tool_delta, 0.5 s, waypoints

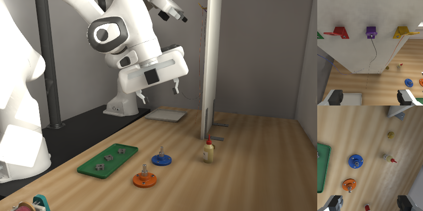R 5 126 649, 33 95 -1, 94 -33 -7, 80. L 90 -131 945, 69 67 -29, -39 0 -92, 80. Camera 1118, 0 24 97, 100 0 0

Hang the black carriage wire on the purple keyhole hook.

R500500500 L497500500500497500500
